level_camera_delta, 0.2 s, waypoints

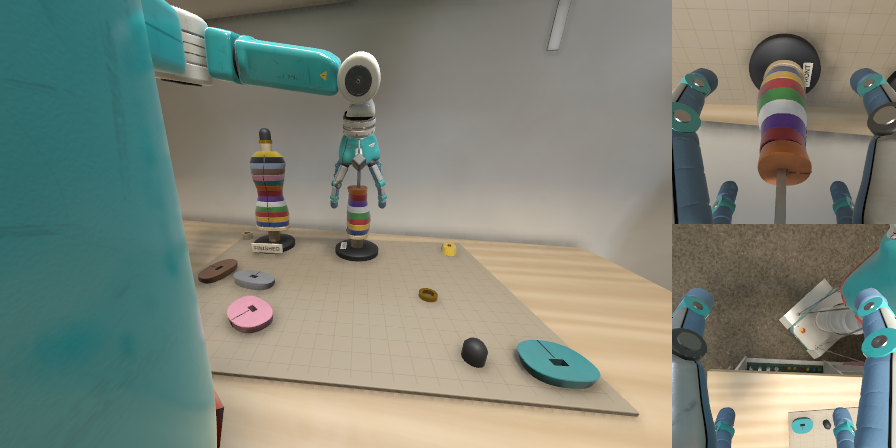R 319 -178 -143, -12 94 -33, -63 19 75, 126, tips 0 -73 123, 72 0 123, 0 72 123, -72 0 123. L 49 88 502, 5 93 36, -75 27 -60, 124, tips 0 69 123, 69 0 123, 0 -69 124, -69 0 124. Base. Head 56 18. Camera 260, 0 31 95, 100 0 0

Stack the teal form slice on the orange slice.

R500500500501500499500r500500500 L520490410499501500501t500500500i499500500m500500500r500500500 B500500500 E499500
